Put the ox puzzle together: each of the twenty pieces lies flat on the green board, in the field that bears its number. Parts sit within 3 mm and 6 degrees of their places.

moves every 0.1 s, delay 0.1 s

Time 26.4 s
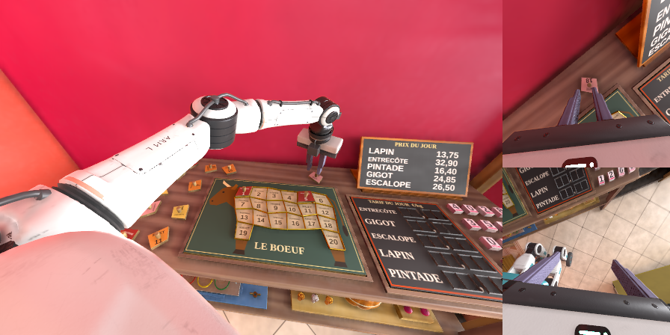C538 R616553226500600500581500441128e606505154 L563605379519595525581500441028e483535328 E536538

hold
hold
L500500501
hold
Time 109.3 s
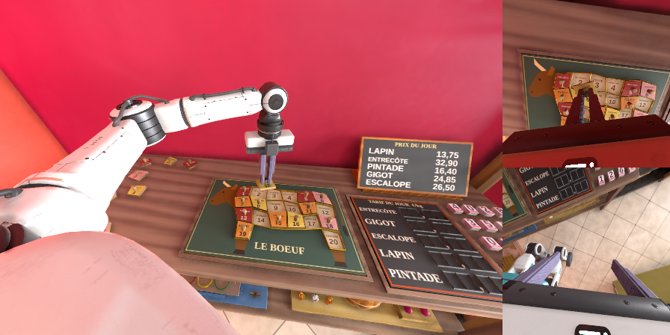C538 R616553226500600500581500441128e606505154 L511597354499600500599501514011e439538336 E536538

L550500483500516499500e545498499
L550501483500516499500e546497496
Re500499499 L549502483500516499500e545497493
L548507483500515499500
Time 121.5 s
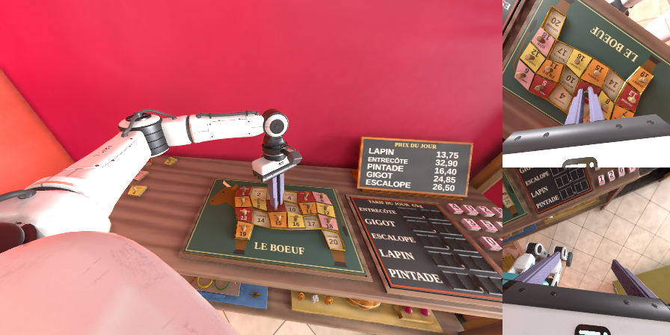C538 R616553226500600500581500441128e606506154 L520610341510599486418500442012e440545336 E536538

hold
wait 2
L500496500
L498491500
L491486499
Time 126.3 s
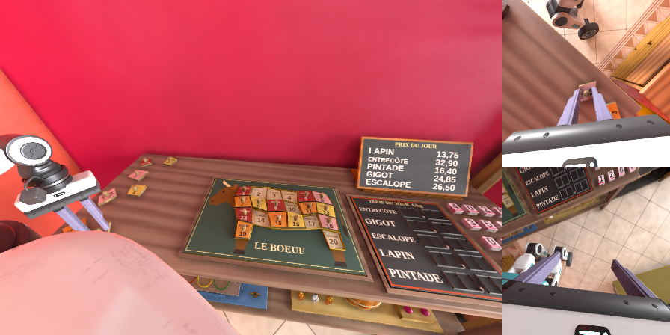C538 R616553226500600500581500441128e606505154 L388613318506600494426500433029e371539248 E536538

hold
hold
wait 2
L500494500
L501487500
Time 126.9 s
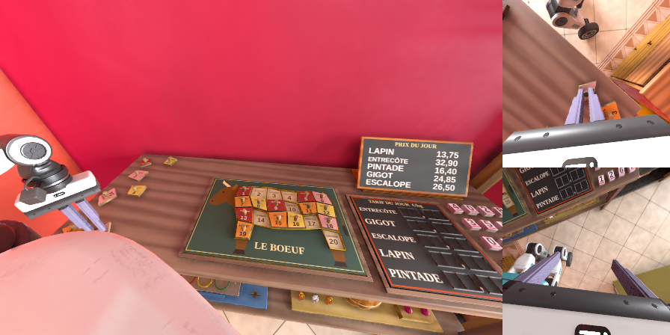C538 R616553226500600500581500441128e606505154 L388613318506600494426500433012e371539248 E536538

L505479500500499500500
L512473502500498500500e500496505
L523472504500496500500e499499510
L533476505499495500500
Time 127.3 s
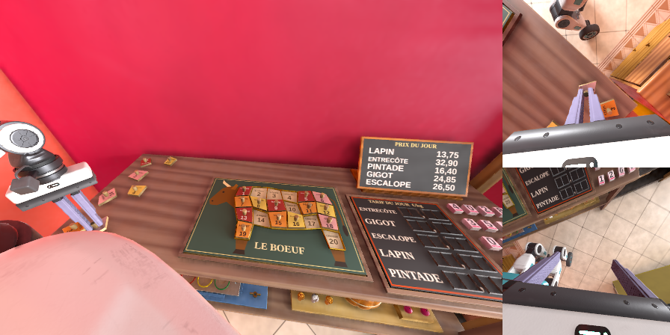C538 R616553226500600500581500441128e606505154 L390606318506600494427500432012e371537248 E536538

L543484507500494500500
L549493508500492500500
L552498508500492499500
L552500508500492499500
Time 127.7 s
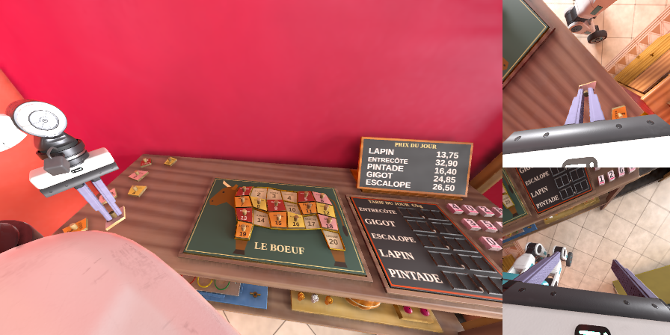C538 R616553226500600500581500441128e606506154 L408597321505600495434499425012e370536258 E536538

L552500507500491499500e505503542
L553501507500491499500
L553501508500492499500
L552500508500492500500
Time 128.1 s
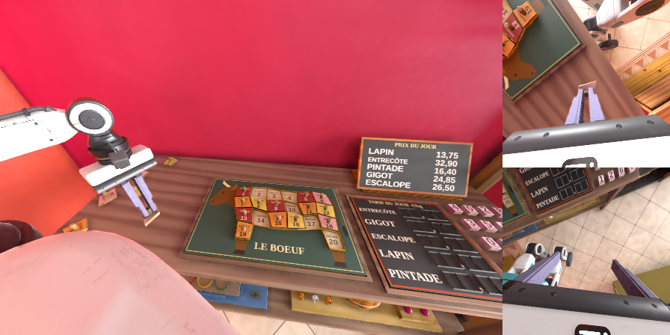C538 R616553226500600500581500441128e606506154 L428598324506600495443499418012e372537276 E536538

L552500508500491500500
L552500508500491499500
L552500508500491499500
L552500508500492499500
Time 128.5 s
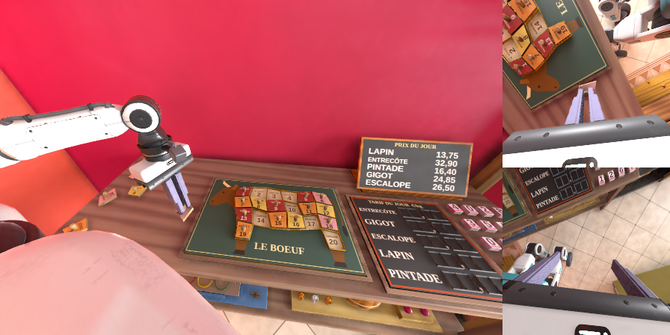C538 R616553226500600500581500441128e606506154 L454598328507600496455499411012e382538299 E536538

L552500508501492499500
L552500508501491500500
L552501508500491500500
L553501508500492499500
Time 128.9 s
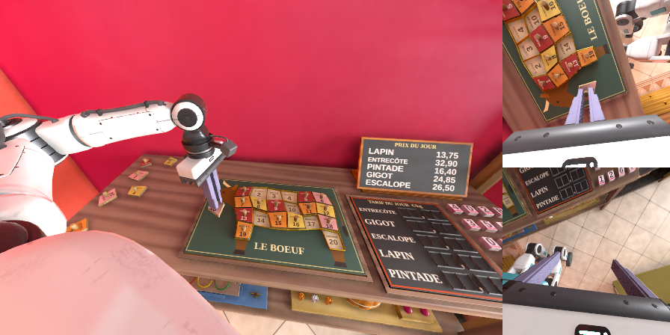C538 R616553226500600500581500441128e606506154 L477598331507600497466499406012e399541319 E536538

L552500508501492499500e546502526
L552500508501492499500e548499522
L552500508501492499500
L552502508500492500500
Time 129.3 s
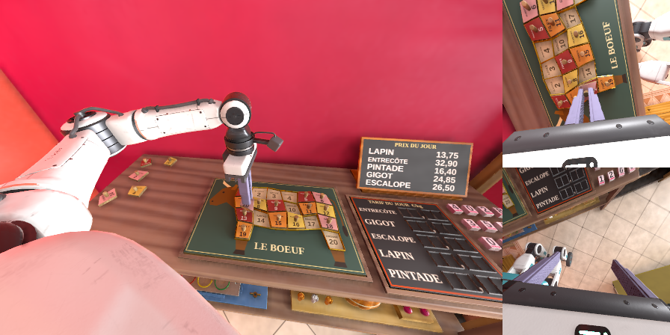C538 R616553226500600500581500441128e606506154 L500598335507600498478500402012e421542332 E536538

L552506508500492500500
L550509508501492499500
L543512506501493499500
L535512505501494499500
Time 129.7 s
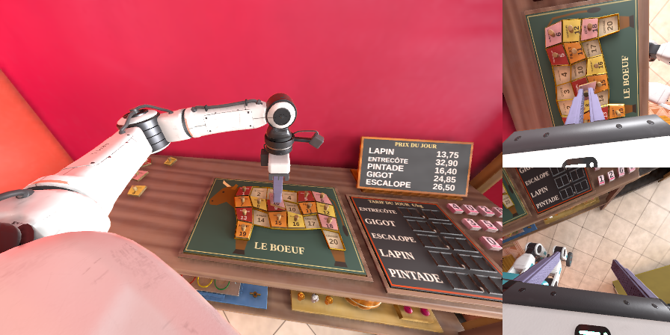C538 R616553226500600500581500441128e606505154 L522600338507600499490499400012e443543336 E536538

L523511504
L513508503500498499500
L506504501
hold
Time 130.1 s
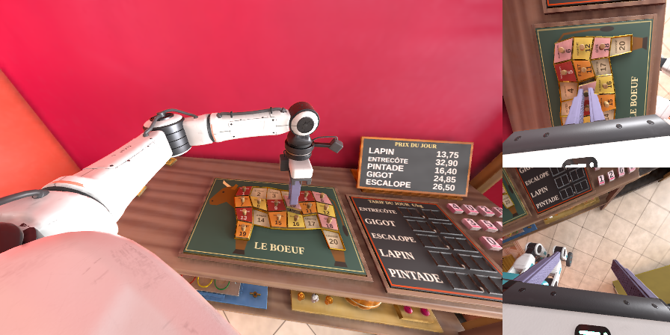C538 R616553226500600500581500441128e606505154 L533605340508600499496500400012e453546336 E536538

hold
hold
L500504501
L500509501
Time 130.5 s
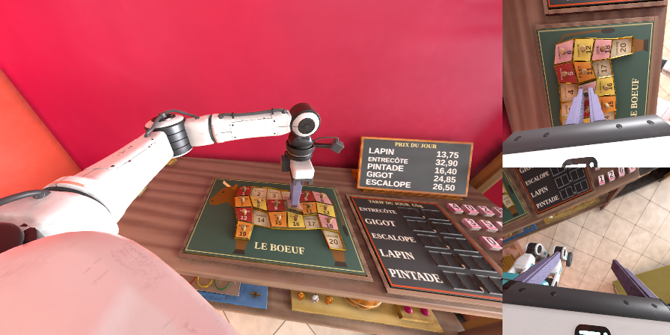C538 R616553226500600500581500441128e606505154 L534605340508600499497500400012e454546336 E536538

L500511500
L500509500
L500507500
L500505500
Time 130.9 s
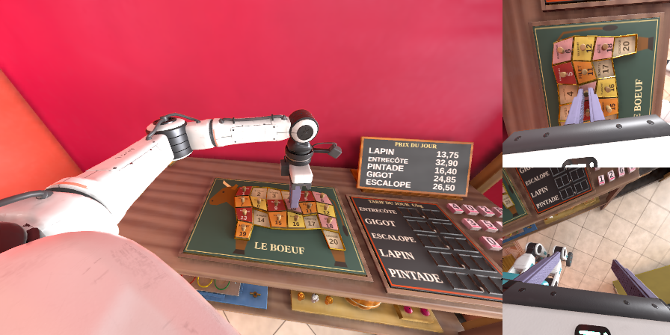C538 R616553226500600500581500441128e606505154 L534609340508600499497500400012e454548336 E536538

hold
L500501500500500500517
hold
hold
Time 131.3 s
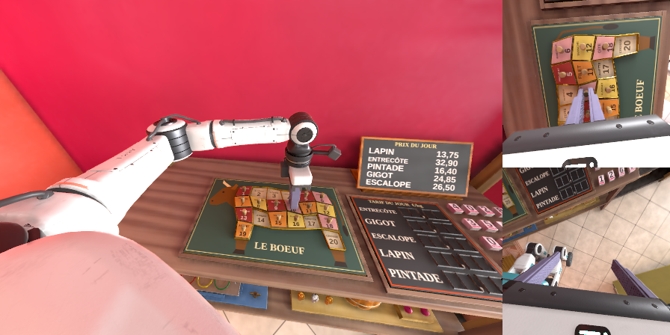C538 R616553226500600500581500441128e606505154 L534610340508600499497500400012e454548336 E536538

hold
hold
hold
L499496500e499493501
L498491500e499491501
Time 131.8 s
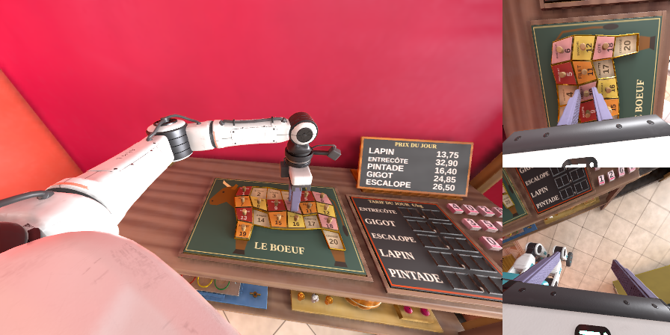C538 R616553226500600500581500441128e606505154 L534610340508600499497500400029e454548336 E536538

L491486501500499500500e493492501
L482484503e484494501
L470485505500498500500
L460489506500498501500
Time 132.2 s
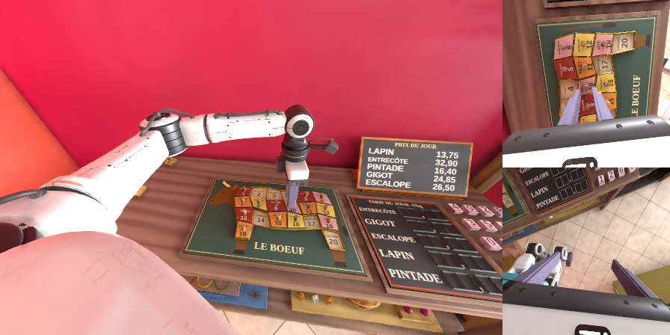C538 R616553226500600500581500441128e606506154 L530605341508600500498500400029e450545336 E536538

L453494507500498501500
L448498508500497501500
L445500508500497502500
L446500508499497502500
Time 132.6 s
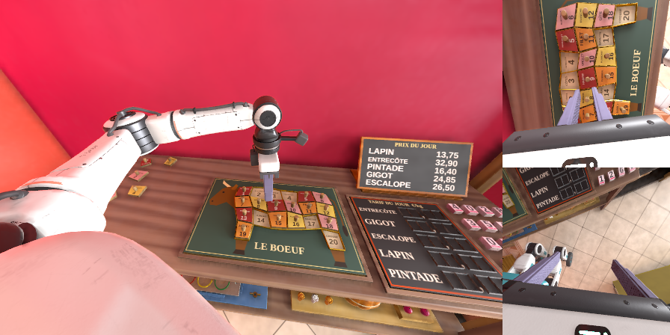C538 R616553226500600500581500441128e606506154 L513602343508600501501500400029e431544335 E536538

L446501508
L446501508500498501500
L446500508500497501500
L446500508500497502500
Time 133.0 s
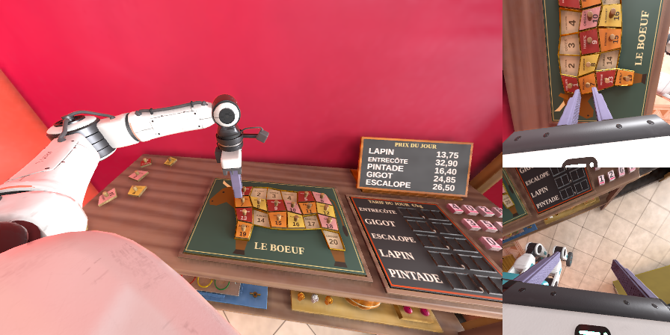C538 R616553226500600500581500441128e606506154 L486602347506600501505500400029e410543327 E536538

L446500508500497502500
L446500508500497502500
L446500508499497501500
L446500508499497501500
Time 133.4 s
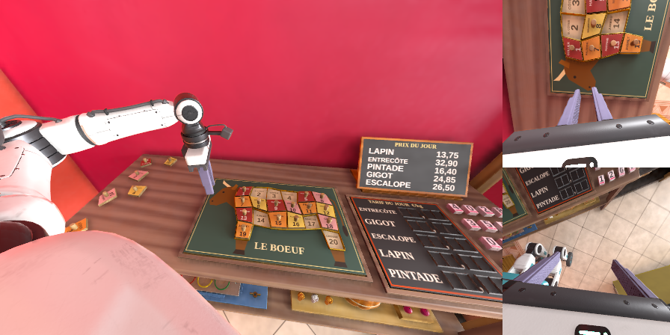C538 R616553226500600500581500441128e606506154 L463602350504600501510501400029e394541314 E536538

L446500508500497501500
L445500508500497502500
L445500508500497502500e483497475
L446500509e486500477
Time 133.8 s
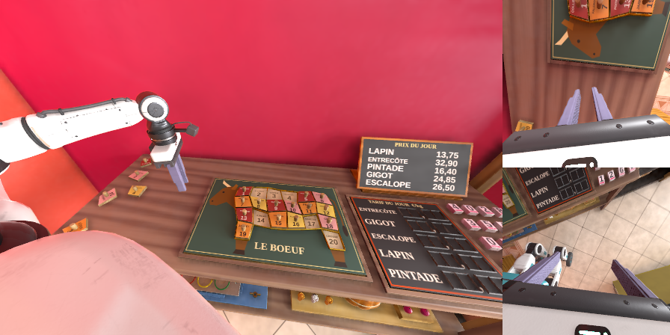C538 R616553226500600500581500441128e606506154 L442602353504600500514500401029e383538301 E536538

L446502509500498501500
L446504508500497502500
L447506508500497502500
L448508508500497501500
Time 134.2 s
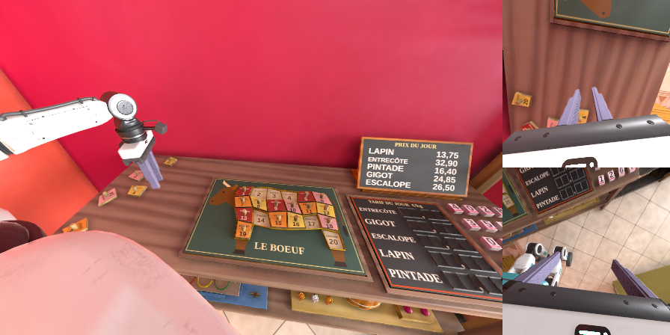C538 R616553226500600500581500441128e606506154 L415603357502600500518500402029e378537291 E536538

L454509507500497501500
L463509505
L476507504501499502500
L486505502
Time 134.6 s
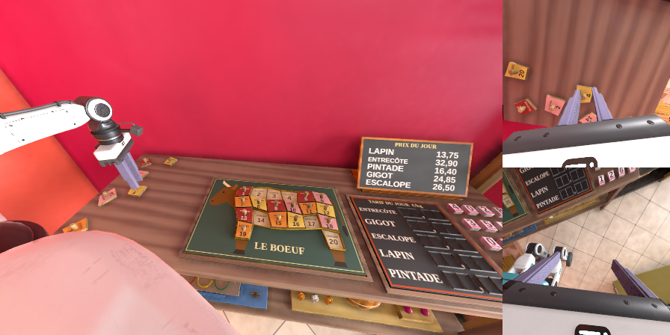C538 R616553226500600500581500441128e606506154 L395607360501600500521499402029e376536288 E536538

L494503501
hold
hold
hold
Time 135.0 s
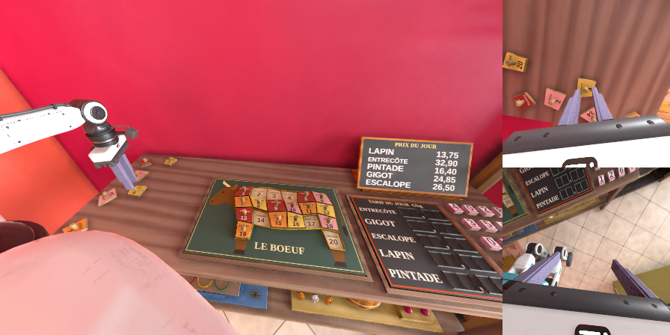C538 R616553226500600500581500441128e606506154 L391608361500600500522500402029e376535287 E536538

hold
L500504501
L501509501499500500500
L501512501
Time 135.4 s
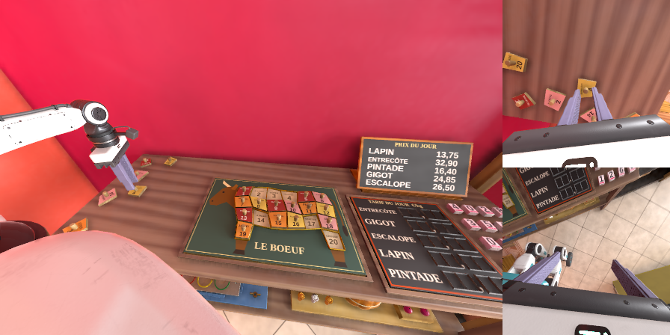C538 R616553226500600500581500441128e606506154 L391609361500600500522500402029e376535287 E536538

L500511501
L499508500
L500505500
hold
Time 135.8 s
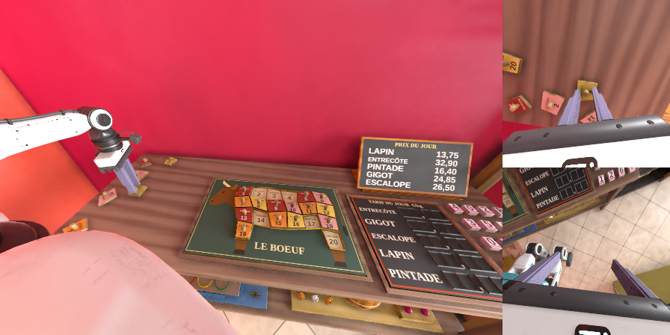C538 R616553226500600500581500441128e606506154 L391613361500600500522500402029e376535289 E536538

hold
L500500500500500500472
hold
hold
hold
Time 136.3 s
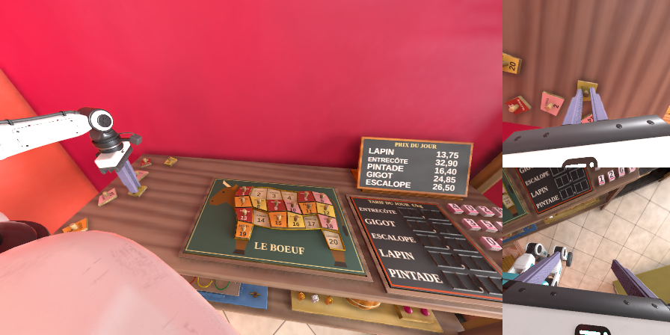C538 R616553226500600500581500441128e606506154 L392614361500600500522500402012e376535289 E536538

hold
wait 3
L500494500e499504498
L501486500
L506478499
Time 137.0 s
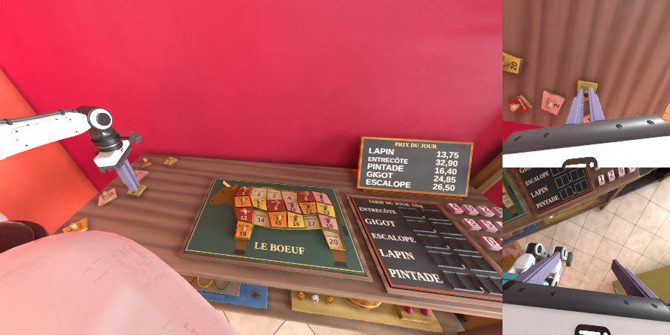C538 R616553226500600500581500441128e606505154 L392612361500600500522500402012e376536288 E536538

L512473499
L523472499
L535475498500501499500
L546483497
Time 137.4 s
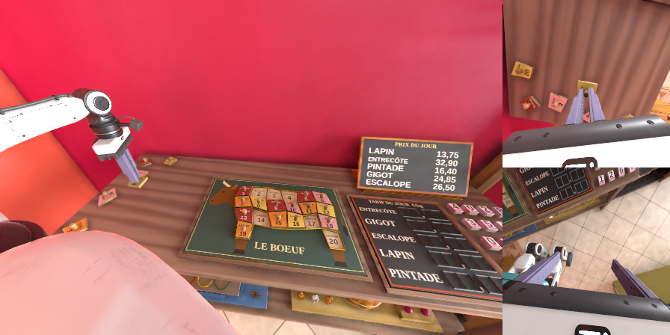C538 R616553226500600500581500441128e606505154 L399600361500600500522500402012e376536289 E536538

L552492497500501500500
L555497497499502500500
L556499496
L556500497500501499500
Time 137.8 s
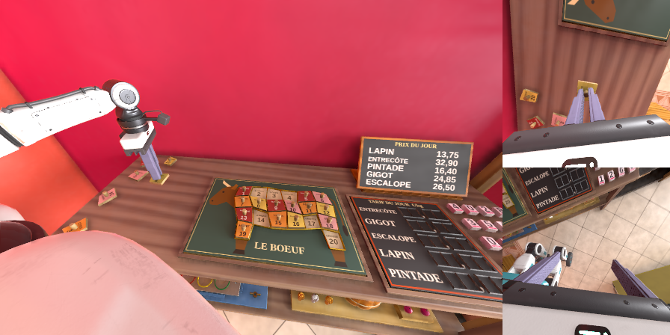C538 R616553226500600500581500441128e606505154 L422597359500600500519500402012e380537296 E536538

L555501497500501500500
L555500496500502500500
L555500496500502499500
L555500497
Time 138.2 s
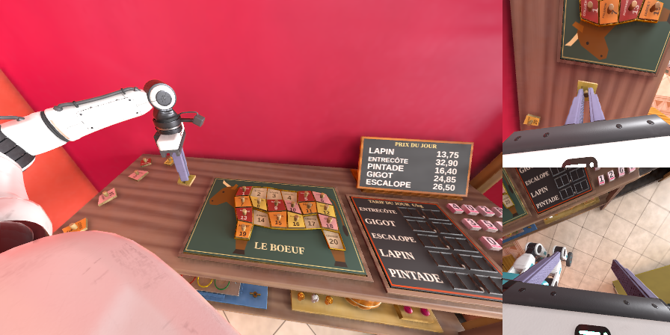C538 R616553226500600500581500441128e606505154 L446597358499600500517500402012e388539308 E536538

L555500497500501499500e532503531
L556500497500502500500e536501530
L556499497
L555500497500501499500
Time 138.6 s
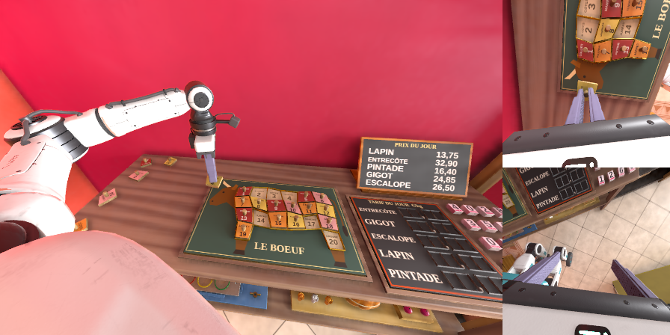C538 R616553226500600500581500441128e606505154 L470597357499600500515500401012e402541322 E536538

L555499497500502499500
L555499497
L555500497
L555501496500501499500e548499513
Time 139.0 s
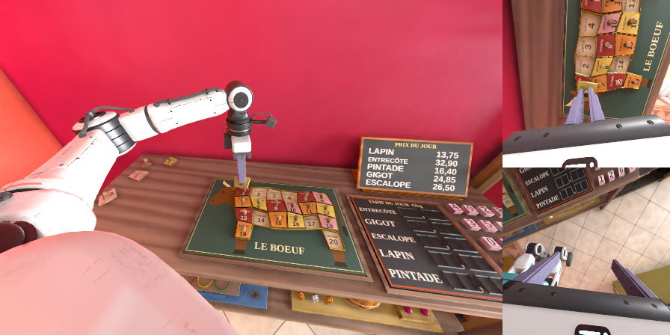C538 R616553226500600500581500441128e606506154 L491597355500600499514499401012e422543332 E536538

L555502496500502499500e550497510
L555505497501502499500
L553509497
L546512497501501500500
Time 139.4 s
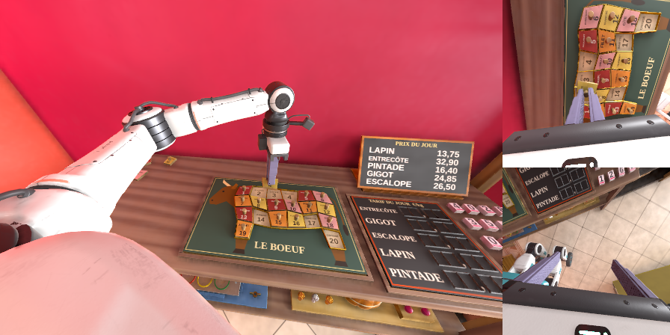C538 R616552226500600500581500441128e606505154 L518597354500600499511499401012e444542336 E536538

L537513498
L526511499500501499500
L515507500
L506504500
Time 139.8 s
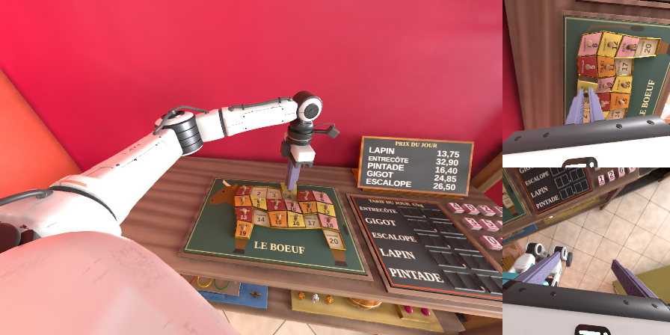C538 R616552226500600500581500441128e606505154 L533602353500600499510499401012e460544336 E536538

hold
hold
hold
L500506499
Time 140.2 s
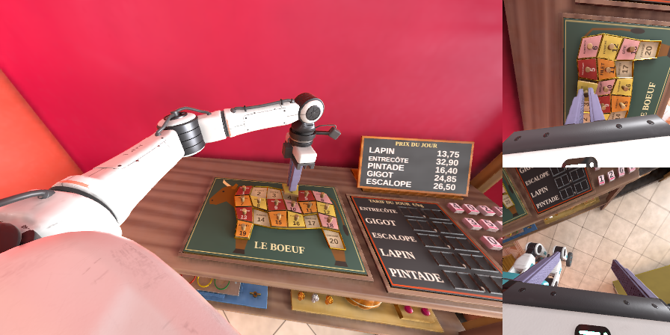C538 R616552226500600500581500441128e606505154 L534603353500600500510500401012e461544335 E536538

L500511498
L500513499
L500511500
L500508500
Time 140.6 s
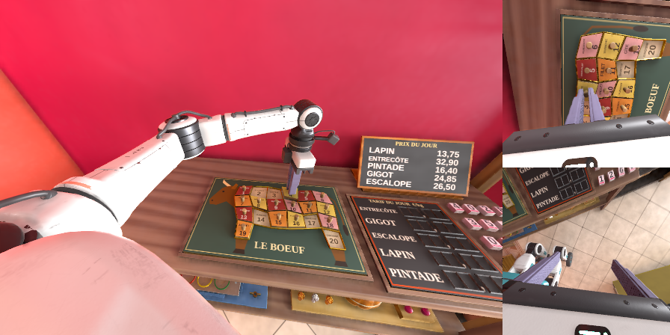C538 R616552226500600500581500441128e606505154 L534607353500600500510500401012e461546335 E536538

L500506500
L500504500
L500502500500501500517
hold
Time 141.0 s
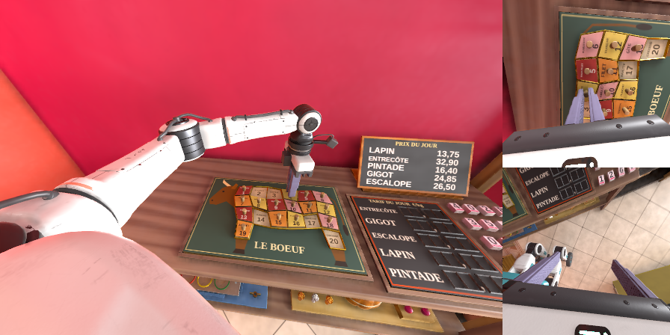C538 R616552226500600500581500441128e606505154 L534610353500600500510499400012e461548335 E536538

hold
hold
hold
hold
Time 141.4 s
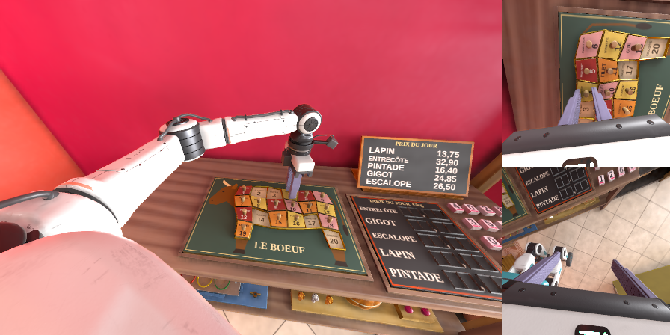C538 R616552226500600500581500441128e606505154 L534610353500600500509500400029e461548335 E536538

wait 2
L499496500
L498490501500499500500
L492485504500497499500
L484483507500495499500e484489503
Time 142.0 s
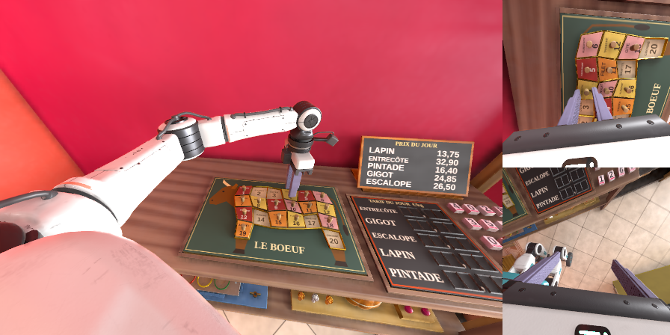C538 R616552226500600500581500441128e606505154 L533608353500600500510500400029e460547335 E536538

L473485511501491499500
L464488516501488498500
L457495519500486498500
L453498521500485497500
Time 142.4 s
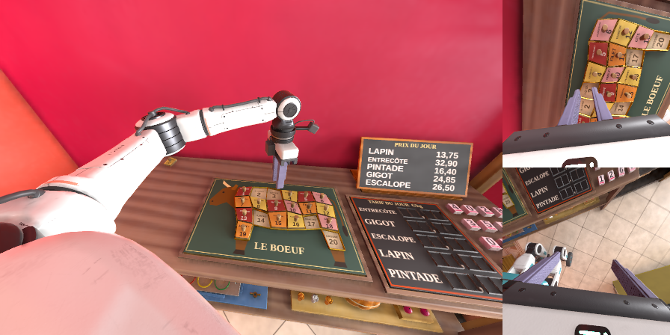C538 R616553226500600500581500441128e606506154 L520602359503600501525500403029e449545337 E536538

L452500521501485497500
L451500521501485498500
L451500521501484498500
L452500521501484498500e461495488
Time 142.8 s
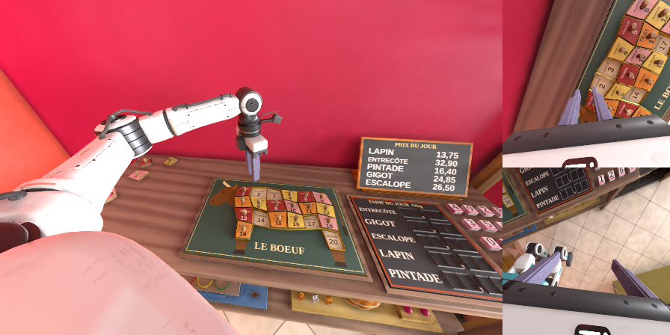C538 R616553226500600500581500441128e606506154 L499602368507600504546500411029e429546334 E536538

L452500521501484498500
L451499522502484498500
L451500522502484498500
L451500521502485499500
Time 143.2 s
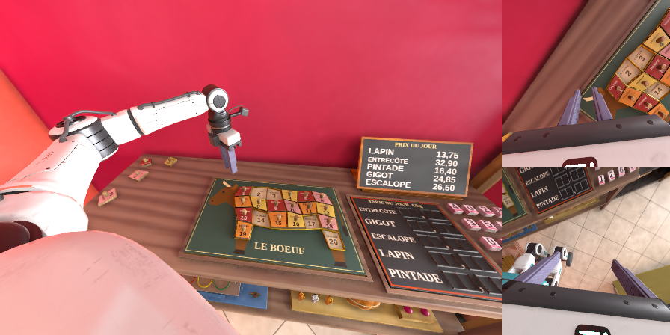C538 R616553226500600500581500441128e606506154 L478602377509599508567500425029e413544328 E536538

L452500522502485499500
L452500522502484498500
L451500521503484498500
L451500521503484499500
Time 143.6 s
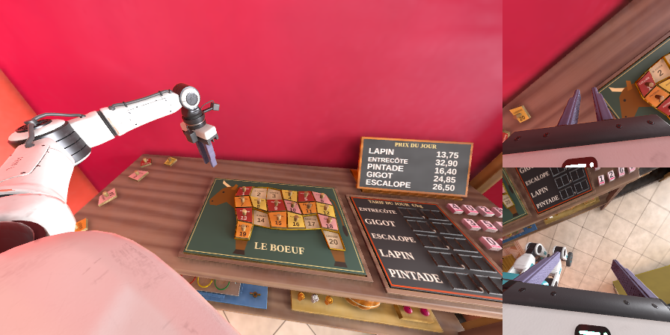C538 R616553226500600500581500441128e606506154 L456602386510599513582499443029e402543322 E536538

L452500521503484500500
L452500522503485499500
L452501522503485499500
L451503521503484500500
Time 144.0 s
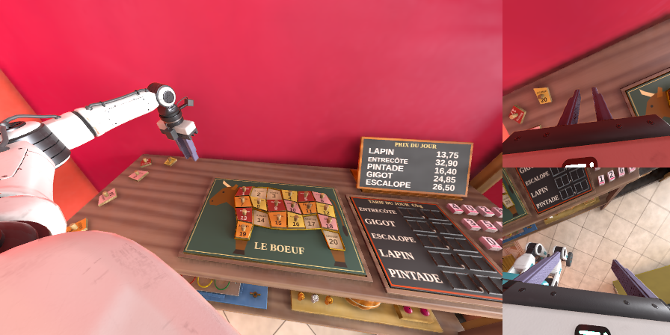C538 R616553226500600500581500441128e606506154 L435602396508598519593500464029e396542317 E536538

L452506521503484500500
L453507521503485500500
L459508518503487500500
L468508514502489500500
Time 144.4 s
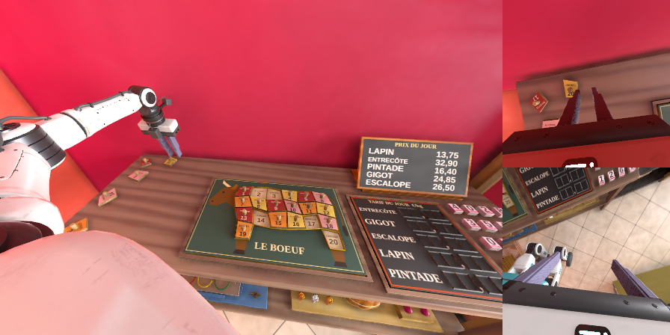C538 R616553226500600500581500441128e606506154 L414604404503597524599500486029e395542315 E536538

L479505510502493500500
L487504506502496501500
L494502503501498501500
hold
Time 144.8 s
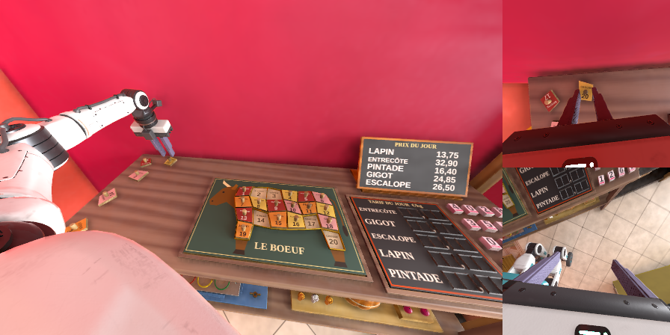C538 R616553226500600500581500441128e606506154 L406607408501596526600500496029e395543316 E536538

hold
L500500500
L500501500
L500505501
L500510501
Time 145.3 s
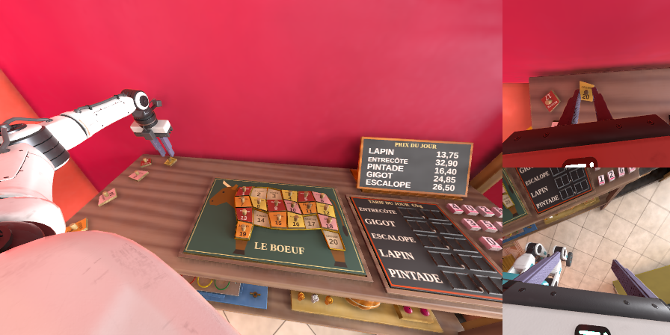C538 R616553226500600500581500441128e606506154 L406607408501596526600500496029e395543316 E536538

L500512501
L500512500
L500509500
L500505500
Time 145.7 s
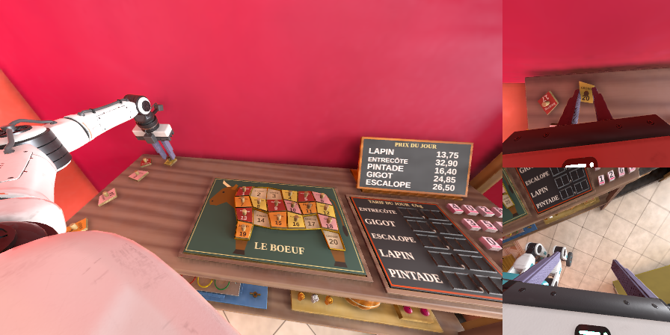C538 R616553226500600500581500441128e606506154 L406612409501596526600500496029e396544316 E536538

L500502500
hold
L500500500500500500472
hold
hold
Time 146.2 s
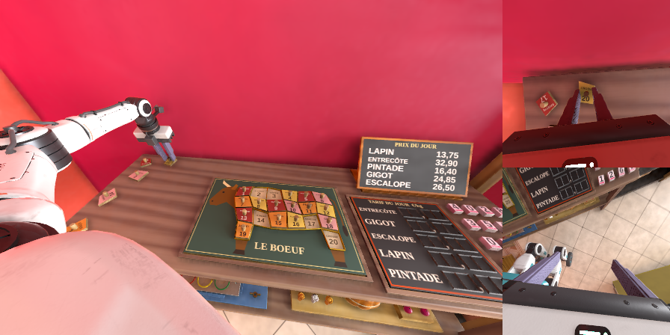C538 R616553226500600500581500441128e606506154 L406613409501596526600500496029e396544316 E536538

hold
hold
hold
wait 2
L500495500
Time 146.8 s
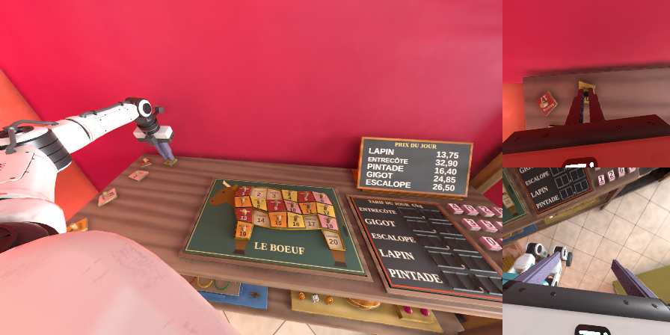C538 R616553226500600500581500441128e606506154 L406613409501596526600500496011e396544316 E536538

L501487500
L505479497
L511473493
L520473487500499500500
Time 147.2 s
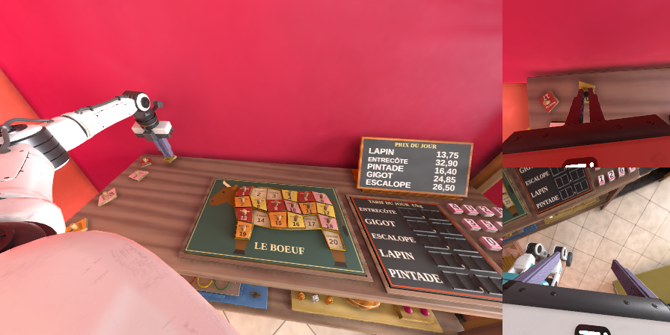C538 R616553226500600500581500441128e606506154 L407606408501596526600500496011e395543316 E536538

L530476481
L539484475499498500500
L544492472
L546498470499498499500
